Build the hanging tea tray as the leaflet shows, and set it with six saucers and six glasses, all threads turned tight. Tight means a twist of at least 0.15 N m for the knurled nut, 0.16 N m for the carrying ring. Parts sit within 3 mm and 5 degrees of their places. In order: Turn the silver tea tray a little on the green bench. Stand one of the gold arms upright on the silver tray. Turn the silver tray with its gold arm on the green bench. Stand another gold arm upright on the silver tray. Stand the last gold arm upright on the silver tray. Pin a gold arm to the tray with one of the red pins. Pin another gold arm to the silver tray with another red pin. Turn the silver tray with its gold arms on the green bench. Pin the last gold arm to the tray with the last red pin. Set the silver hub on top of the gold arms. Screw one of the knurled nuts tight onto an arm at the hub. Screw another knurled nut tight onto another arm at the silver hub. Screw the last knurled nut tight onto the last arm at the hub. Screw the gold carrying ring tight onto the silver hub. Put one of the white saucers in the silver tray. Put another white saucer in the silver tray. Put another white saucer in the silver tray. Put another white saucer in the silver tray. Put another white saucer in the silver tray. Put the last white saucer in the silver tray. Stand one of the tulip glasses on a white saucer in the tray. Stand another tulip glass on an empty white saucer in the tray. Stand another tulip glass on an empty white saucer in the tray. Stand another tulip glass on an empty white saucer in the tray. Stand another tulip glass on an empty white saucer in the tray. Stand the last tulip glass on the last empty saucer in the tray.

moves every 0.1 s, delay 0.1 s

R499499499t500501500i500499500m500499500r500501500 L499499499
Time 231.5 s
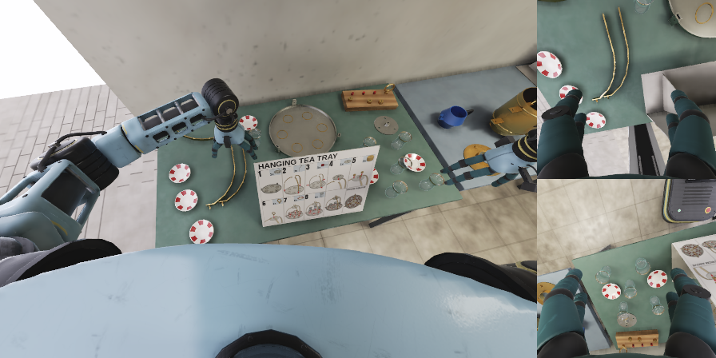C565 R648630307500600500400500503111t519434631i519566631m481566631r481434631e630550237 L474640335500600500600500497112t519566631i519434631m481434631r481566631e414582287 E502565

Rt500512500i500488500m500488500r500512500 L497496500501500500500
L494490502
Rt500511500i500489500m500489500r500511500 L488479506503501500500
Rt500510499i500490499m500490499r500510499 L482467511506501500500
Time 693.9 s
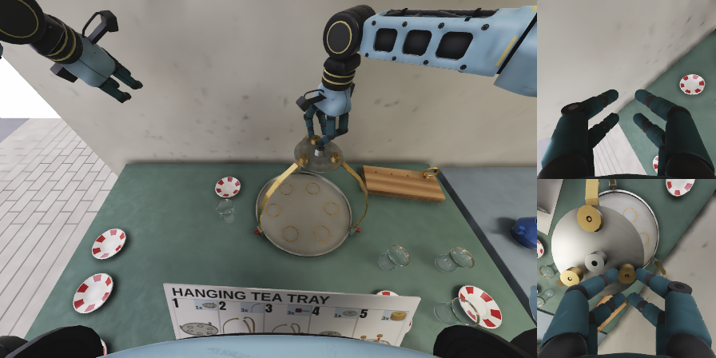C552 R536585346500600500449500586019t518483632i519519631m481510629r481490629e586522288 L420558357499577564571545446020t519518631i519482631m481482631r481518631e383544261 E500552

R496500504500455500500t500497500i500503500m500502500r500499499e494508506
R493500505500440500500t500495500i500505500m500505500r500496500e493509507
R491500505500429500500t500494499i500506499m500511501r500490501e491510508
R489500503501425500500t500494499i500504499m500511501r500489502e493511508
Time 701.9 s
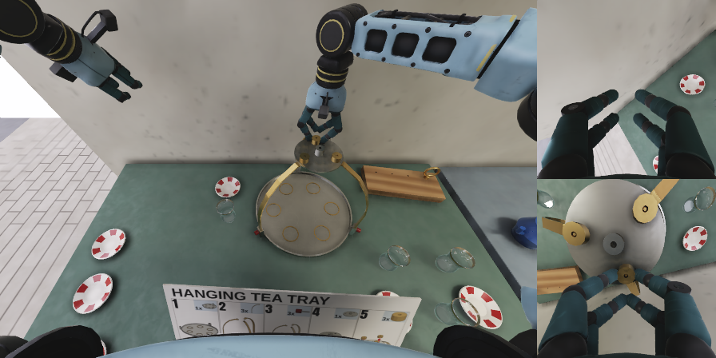C552 R533585348500600500403500525016t519483630i519516630m481505626r481495626e584525290 L420557357499577564571545446020t519518631i519482631m481482631r481518631e383544261 E500552

R508499492500559500500t500518492i500472485m500485491r500515491e503492495
R505499493500542500500t500518493i500472486m500485492r500515492e501494497
R503498495500524500500
hold
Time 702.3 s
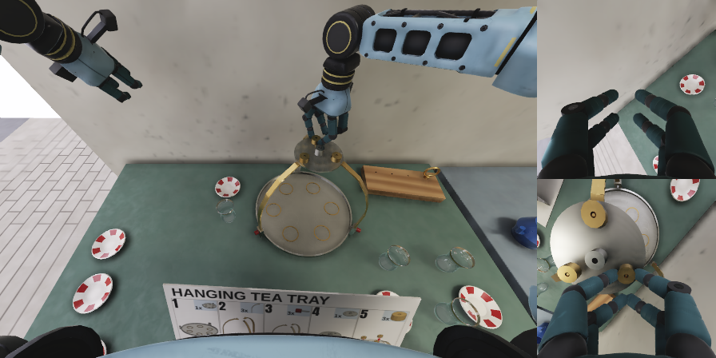C552 R536585346500600500445500584017t519483630i519516630m481505626r481495626e586522288 L420557357499577564571545446020t519518631i519482631m481482631r481518631e383544261 E500552

R501499498t500517493i500473486m500486492r500514492
Rt500516493i500474487m500488493r500512493
Rt500515494i500476489m500489494r500511494
R501499499500498500500t500511496i500482492m500492496r500508496
R500499500500488500500t500504499i500494498m500497499r500503499
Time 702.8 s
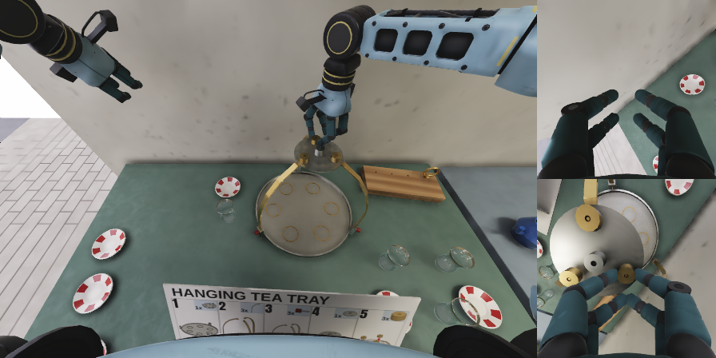C552 R536585346500600500450500587017t519483630i519517631m481506627r481495627e586522288 L420557357499577564571545446020t519518631i519482631m481482631r481518631e383544261 E500552

R498499502500475500500t500499500i500501500m500501500r500499500
R495499503500455500500t500497500i500503500m500503500r500497500
R493499505500440500500t500495500i500504500m500505500r500495500e492510508
R491500504500429500500e491510508
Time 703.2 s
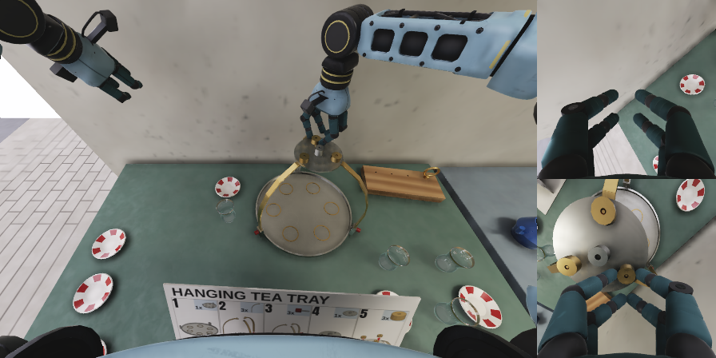C552 R535585347500600500425500567022t519481630i519520631m481508627r481492627e586524289 L420557357499577564571545446020t519518631i519482631m481482631r481518631e383544261 E500552

R490500503500425500500m500504501r500496501e491509508
R489500500500423500500t500499500m500508502r500492502e493510507
R489500498500423500500i500501500m500509503r500490503e494509506
R489499495500423500500m500509503r500491503e496509505
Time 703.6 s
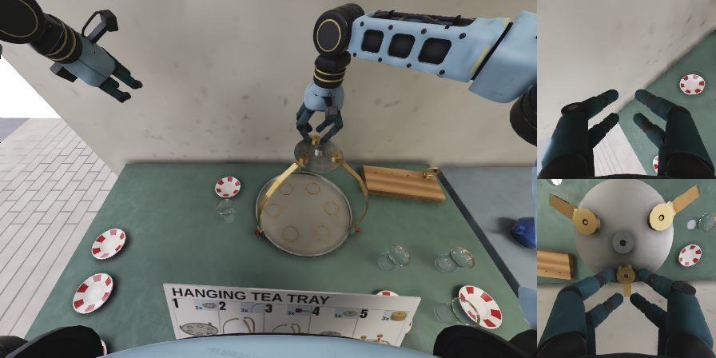C552 R532585348500600500401500490028t519477630i519522631m481514628r481486628e584526291 L420557357499577564571545446020t519518631i519482631m481482631r481518631e383544261 E500552

R491499493501425500500i500501500m500507502r500493502e498508504
R493499492501435500500e500505502
R496500493501449500500
R498499494500468500500
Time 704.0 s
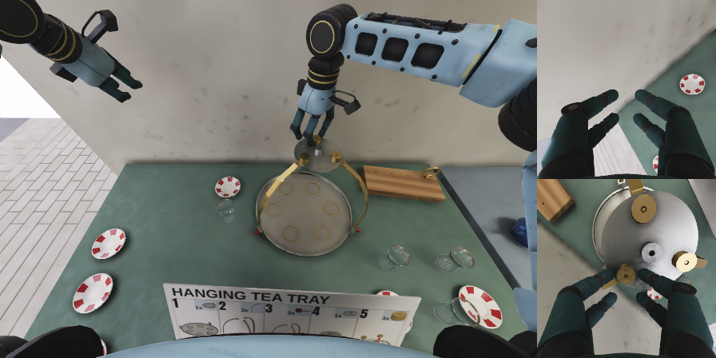C552 R529585347500600500432500426029t519477630i519522631m481521631r481479631e583529292 L420557357499577564571545446020t519518631i519482631m481482631r481518631e383544261 E500552

hold
R500500498500494500500
hold
hold
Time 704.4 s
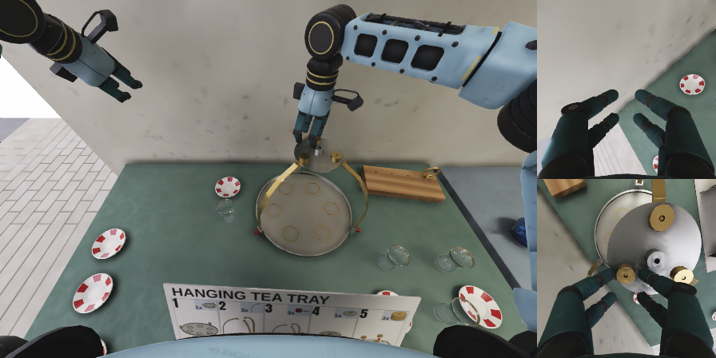C552 R528585346500600500456500410029t519477630i519523631m481522631r481478631e584529292 L420557357499577564571545446020t519518631i519482631m481482631r481518631e383544261 E500552

hold
Rt500503500i500496500m500496500r500504500
hold
Rt500504500i500496500m500496500r500504500
Rt500504500i500496500m500496500r500504500
Ri500496500m500496500
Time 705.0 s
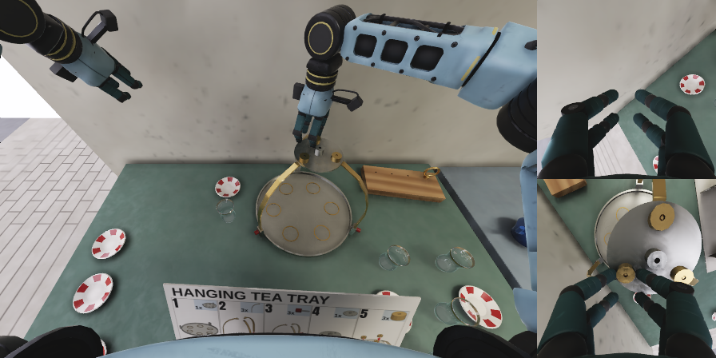C552 R528585346500600501456501410023t519480631i519519631m481519631r481481631e584529292 L420557357499577564571545446020t519518631i519482631m481482631r481518631e383544261 E500552

Rt500505498i500491497m500492497r500508497
Rt500514494i500477490m500478490r500522490
Rt500523488i500465479m500468480r500533480
R501499499500501500500t500523489
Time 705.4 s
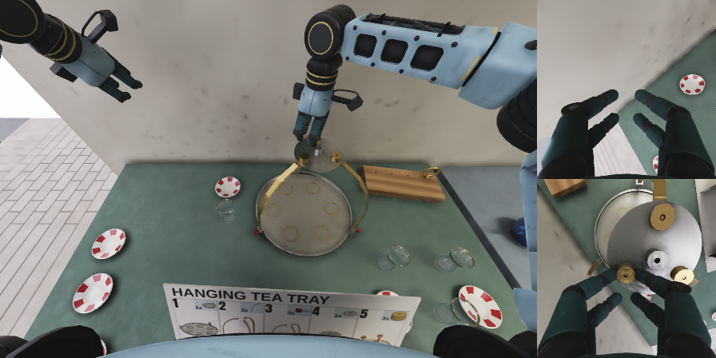C552 R528585346500600500456501410018t519482630i519517630m481510628r481490628e584529292 L420557357499577564571545446020t519518631i519482631m481482631r481518631e383544261 E500552

R502499500500511500500t500523489i500466480m500478486r500522486
R503499502500524500500t500522490m500479487r500521487
R506499504500543500500i500467481m500480488r500520488
R508499505500559500500t500521491i500468482e497495499
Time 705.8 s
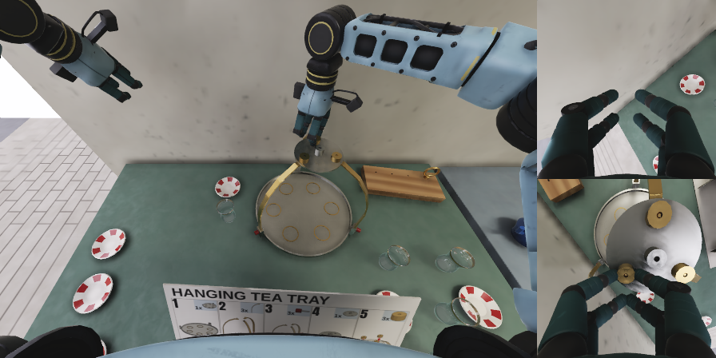C552 R528585346500600500447500415016t519483629i519516630m481505626r481495626e583529292 L420557357499577564571545446020t519518631i519482631m481482631r481518631e383544261 E500552

R511499504500570500500m500481488r500519488e498492498
R512499503500575500500t500520492i500469483m500482489r500519489e500491496
R513499500500576500500e502492496
R513498498500577500500t500519492i500471484m500483490r500517490e503492495
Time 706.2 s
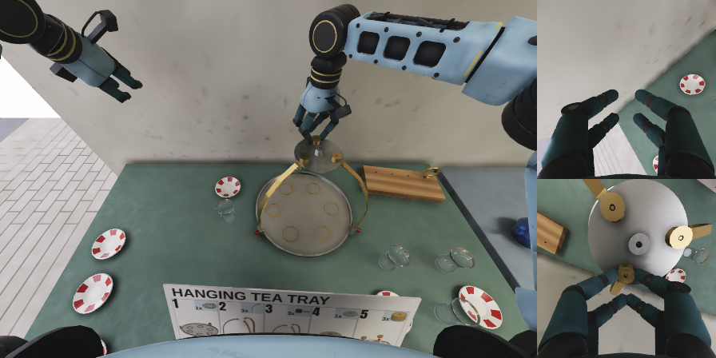C552 R531585348500600500405500470016t518483630i519516630m481505626r481495626e583527291 L420558357499577564571545446020t519518631i519482631m481482631r481518631e383544261 E500552

R513499495500577500500i500471485m500484491e505491494
R512499493500576500500t500518493i500472486r500516491e504490494
R510499492500566500500t501517493m500485492r500515492
R507499492500553500500i500473487
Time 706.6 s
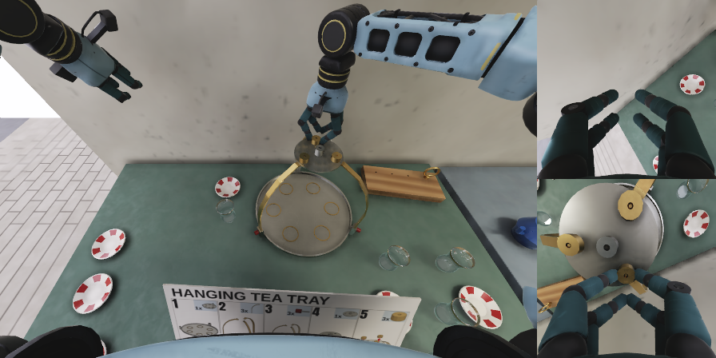C552 R535585347500600500415500553016t518483630i519516630m481505626r481495627e585524289 L420557357499577564571545446020t519518631i519482631m481482631r481518631e383544261 E500552

R504499494500534500500i500474487m500486493r500514493
R503499496500518500500t500516494m500487493r500513493
R501499497t500515494i500475488
Rm500488493r500512493
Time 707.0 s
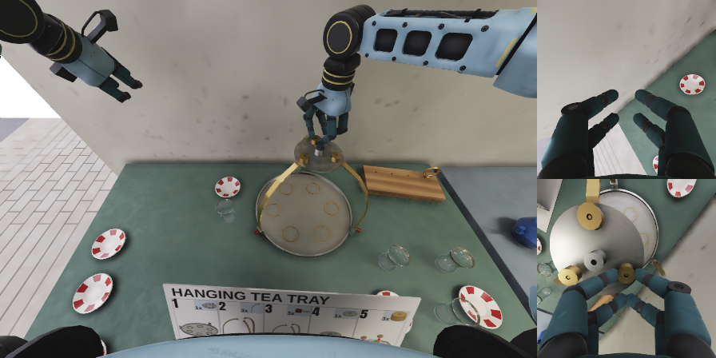C552 R536585346500600500447500585017t519483630i519516631m481506627r481495627e586522288 L420557357499577564571545446020t519518631i519482631m481482631r481518631e383544261 E500552

R501499498t500514495i500476489m500488494r500512494
Rm500489494r500511494
R501499498500499500500t500511496i500481492m500491495r500509495
R500499499500489500500t500504498i500492497m500496498r500504498
R498499501500476500500t500499500i500501500m500501500r500499500
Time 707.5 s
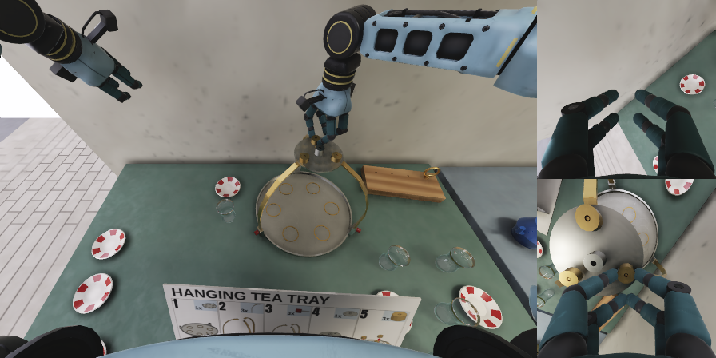C552 R536585346500600500450500587017t519483630i519516631m481506627r481495627e587522288 L420557357499577564571545446020t519518631i519482631m481482631r481518631e383544261 E500552

R496499503500457500500t500497500i500503500m500503500r500497500e493507507
R493499505500441500500t500495500i500504500m500505500r500495500e491508508
R491499504500430500500e491509508
R490500503500425500500t500499500e492511508
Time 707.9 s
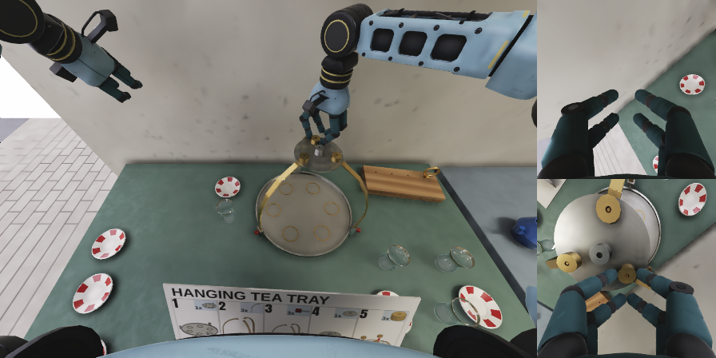C552 R535585347500600500421500561024t519480630i519520631m481509627r481492627e585524289 L420557357499577564571545446020t519518631i519482631m481482631r481518631e383544261 E500552

R489500500500423500500i500501500m500508502r500492502e493510507
R489500498501423500500t500500501i500501500m500509503r500490503e494510507
R489499495501423500500t500499501i500501500m500510503r500490503e496508505
R491499493501424500500r500493502e498508504
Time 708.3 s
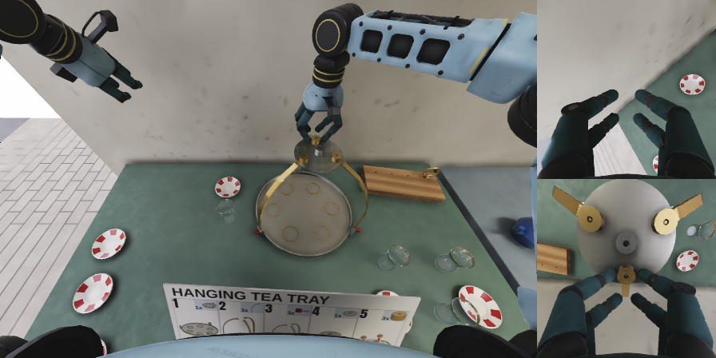C552 R532585348500600500400500492026t519479630i519522631m481514628r481487628e583527291 L420558357499577564571545446020t519518631i519482631m481482631r481518631e383544261 E500552

R493500492500434500500t500499500i500501500m500505501e499507503
R495500493500447500500e500506502
R497500495500466500500m500502501r500498501e500505502
R500499497500482500500e500502501
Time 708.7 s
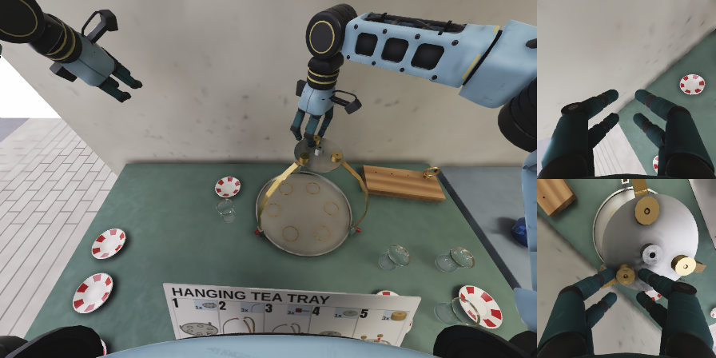C552 R528585346500600500442500418029t519477631i519523631m481522630r481478631e583529292 L420557357499577564571545446020t519518631i519482631m481482631r481518631e383544261 E500552

hold
hold
hold
hold
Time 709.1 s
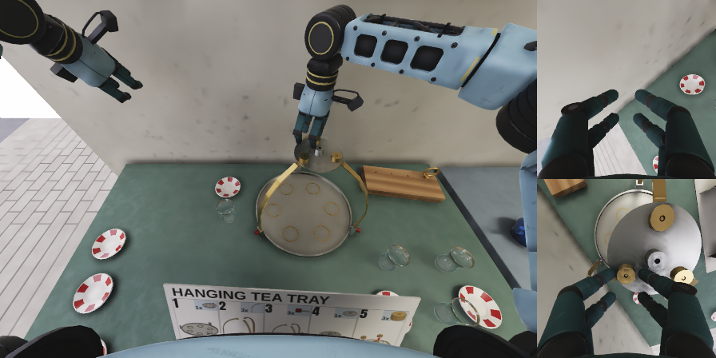C552 R528585346500600500456500410029t519477631i519523631m481523631r481477631e584530292 L420558357499577564571545446020t519518631i519482631m481482631r481518631e383544261 E500552

Rt500504500i500495500m500495500r500506500
hold
Rt500504500m500495500r500506500
Rt500504500i500495500m500495500r500504500
Rt500504499i500493498m500493498r500507498
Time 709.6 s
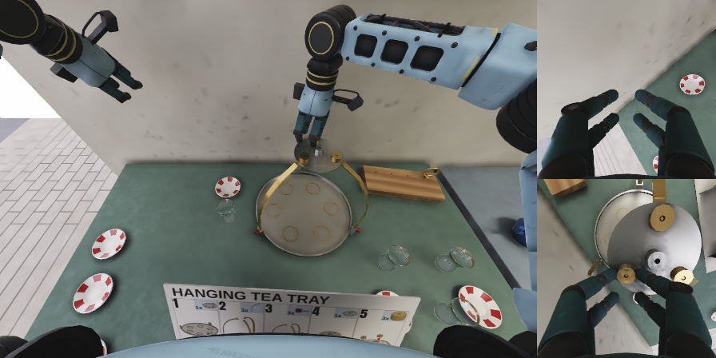C552 R528585346500600500456500410022t519481631i519519631m481519631r481482631e584530292 L420558357499577564571545446020t519518631i519482631m481482631r481518631e383544261 E500552

Rt500514495i500479491m500479491r500522490
Rt500522489i500467481m500468481r500532480
Rt500521490i500469483m500474485r500526484
R501499499500505500500t500520491i500471485m500482490r500517490
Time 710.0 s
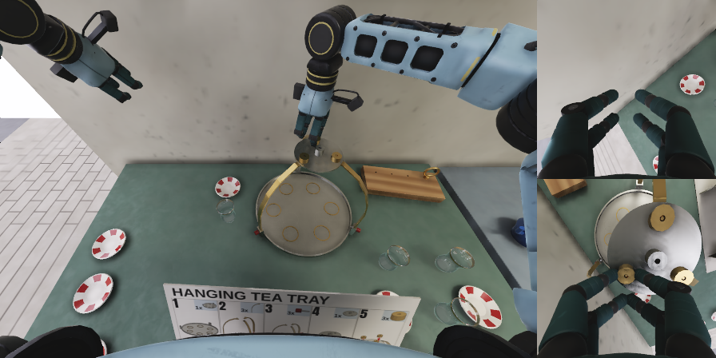C552 R528585346500600500456500410016t519483630i519516630m481506627r481496626e584530292 L420558357499577564571545446020t519518631i519482631m481482631r481518631e383544261 E500552

R502499501500517500500t500518493i500472487m500484492r500515492
R504499503500533500500t500517493i500473487m500485492
R506499504500552500500t500516494i500474488m500486493r500514493e497496499
R509499505500565500500t500515494i500476489m500487494r500513494e497494498
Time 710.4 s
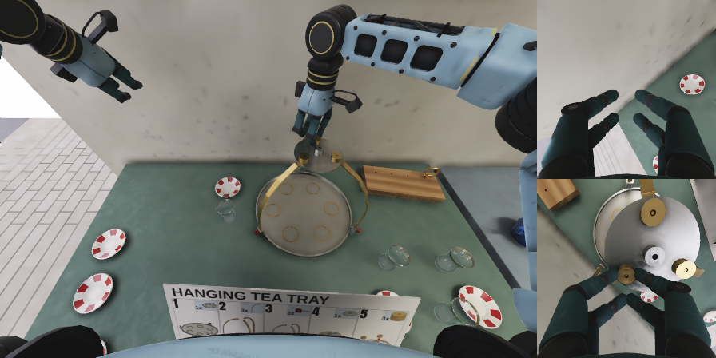C552 R529585346500600500438500422017t519483630i519517631m481506627r481495627e583530292 L420558357499577564571545446020t519518631i519482631m481482631r481518631e383544261 E500552

R511499504500573500500i500477489m500489494r500512494e499492497
R512499502500576500500t500514495i500478491m500489495r500510495e501492496
R513499500500577500500t500513495i500479491m500491495r500509495e503493496
R513499497500577500500t500512496i500480492m500491496r500508496e504492495
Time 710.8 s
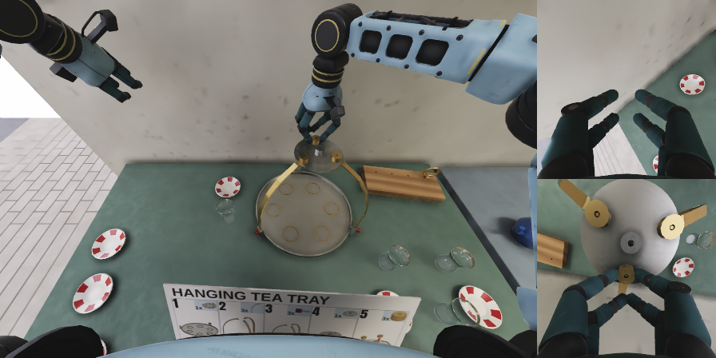C552 R532585348500600500400500491017t519483630i519517631m481506628r481495627e583527291 L420557357499577564571545446020t519518631i519482631m481482631r481518631e383544261 E500552

R513499494500577500500i500481492m500492496e505491494
R511499493500572500500t500511496m500493496r500507496e504490494
R509499492500561500500i500482493m500493497r500507497
R506499494500544500500i500483493m500494497r500506497
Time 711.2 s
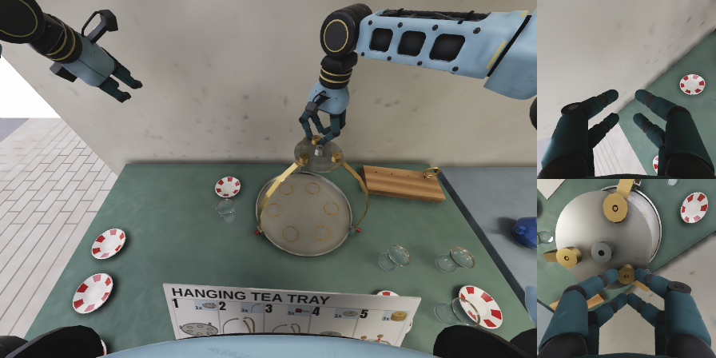C552 R535585347500600500426500568017t518483630i519517631m481507628r481495627e585524289 L420557357499577564571545446020t519518631i519482631m481482631r481518631e383544261 E500552

R504499495500526500500
hold
hold
Rt500510497i500483494
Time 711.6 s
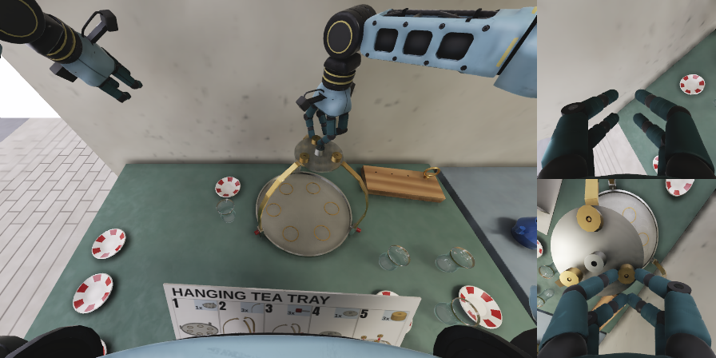C552 R536585346500600500450500587017t518483630i519517631m481507628r481495627e587522288 L420557357499577564571545446020t519518631i519482631m481482631r481518631e383544261 E500552

hold
R501500499500498500500t500508498i500487495m500495498r500504498
R500500500500490500500t500503499i500495498m500498499r500502499
R499500502500478500500t500499500i500501500m500501500r500499500
R497500503500462500500t500497500i500503500m500503500r500497500e494506506
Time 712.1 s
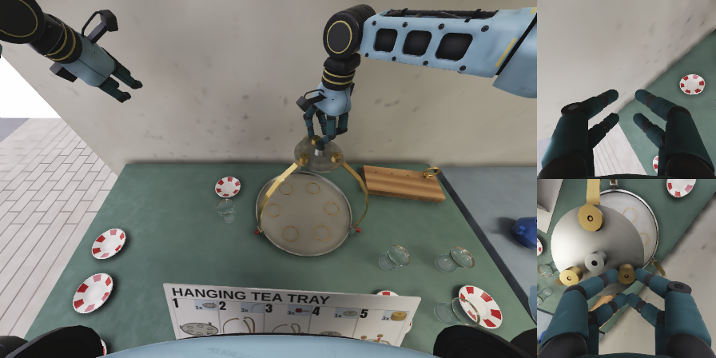C552 R536585346500600500446500584019t518483631i519518631m481507628r481494628e587523288 L420557357499577564571545446020t519518631i519482631m481482631r481518631e383544261 E500552

R495500505500447500500t500495500i500504500m500505500r500495500
R493500504500437500500t500493500i500505500m500511502r500488502
R491499503500432500500t500497500m500511503r500488503e492509507
R490499501500431500500i500502500m500510503r500489503e492508506
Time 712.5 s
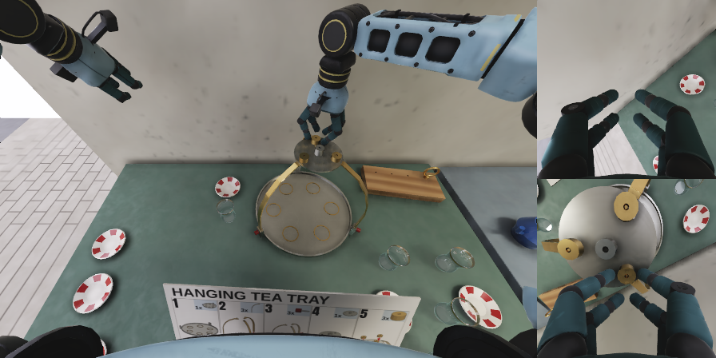C552 R534585348500600500409500540029t518477631i519522631m481514629r481487629e585525290 L420557357499577564571545446020t519518631i519482631m481482631r481518631e383544261 E500552

R489499499501431500500r500493502e494507505
R490500497501431500500m500504501e495507505
R491500495501432500500r500497500e497507504
R493500494500440500500m500502500r500498500e498506503
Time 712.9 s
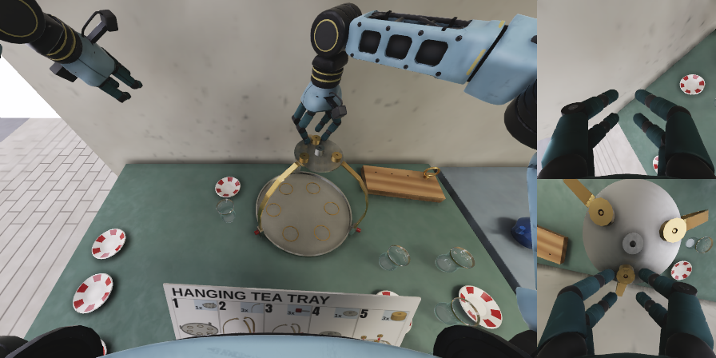C552 R531585348500600500406500465030t518477631i519524631m481521631r481479631e583527291 L420557357499577564571545446020t519518631i519482631m481482631r481518631e383544261 E500552

R495500494500452500500i500499500
R497500496500469500500
hold
hold
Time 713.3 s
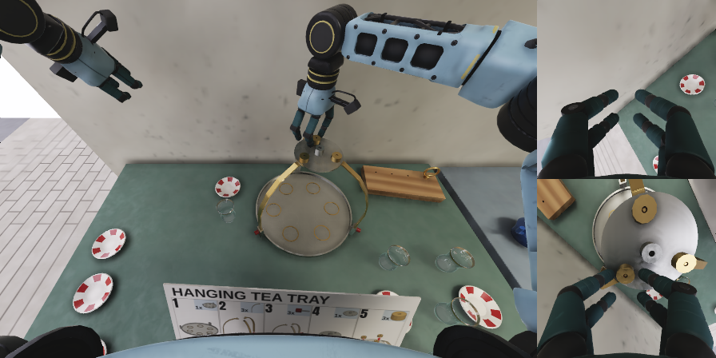C552 R528585347500600500436500423030t518477631i519523631m481523631r481477631e583529292 L420557357499577564571545446020t519518631i519482631m481482631r481518631e383544261 E500552

R501499499500498500500
hold
hold
R501500498
hold
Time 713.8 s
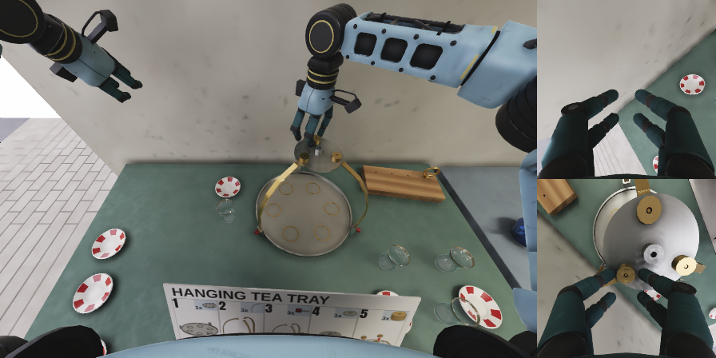C552 R528585347500600500438500421029t518477631i519523631m481523631r481477631e583529292 L420557357499577564571545446020t519518631i519482631m481482631r481518631e383544261 E500552

hold
hold
R500499497500486500500i500501500
R499499495500474500500
R499500495500475500500
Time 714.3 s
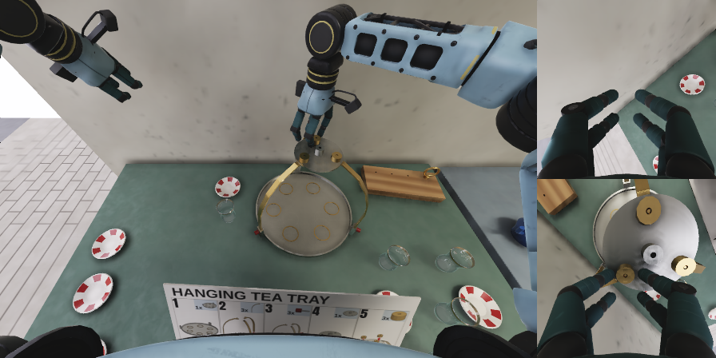C552 R528585346500600500441500419029t518477631i519523631m481523631r481477631e583529292 L420557357499577564571545446020t519518631i519482631m481482631r481518631e383544261 E500552

hold
R501500498500494500500
hold
hold
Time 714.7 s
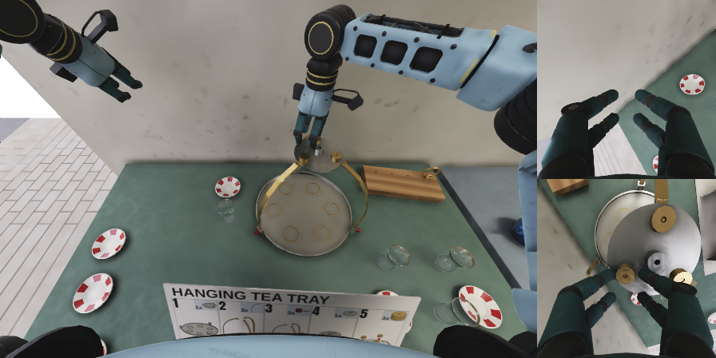C552 R528585345500600500459500409030t518477631i519523631m481523631r481477631e584530292 L420557357499577564571545446020t519518631i519482631m481482631r481518631e383544261 E500552

hold
Rt501511500i500489500m500489500r500511500
Rt501506498i500490497m500490497r500509497
Rt500515494i500476490m500476490r500524490
Rt500522489i500467481m500468481r500532482
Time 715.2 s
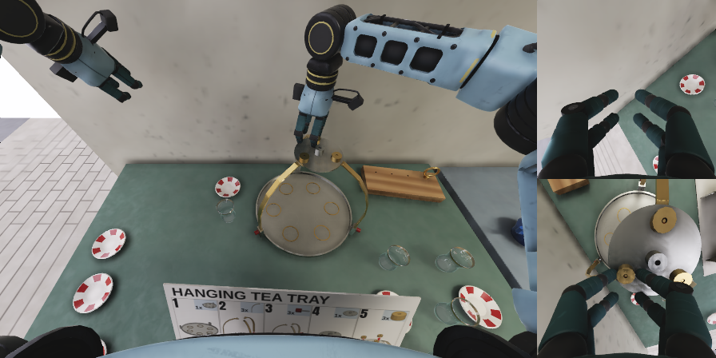C552 R528585345500600500460500408020t519482631i519518631m481517631r481483631e584530292 L420557357499577564571545446020t519518631i519482631m481482631r481518631e383544261 E500552

Rt500524488i500465479m500470481r500530481
Rt500525488i500464478m500476485r500523485
R501498499500504501500
R501498501500512500500e496497500
